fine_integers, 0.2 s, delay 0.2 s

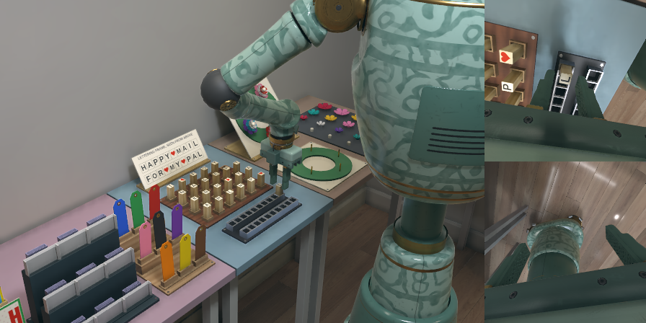R 379 -161 85, 0 0 -100, 0 -100 0, 110. L 235 348 55, 0 0 -100, -58 -81 0, 32. Base. Camera -1210 314 924, 87 8 -49, 10 -99 1
37869,-16112,8542,-31415,-1,10,11000,23488,34782,5487,-29857,9633,-34,3170,0,0,0

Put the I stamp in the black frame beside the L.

37870,-16109,8542,-31415,0,5,11000,22789,39726,7351,-29850,9639,-31,3170,-3,1,1
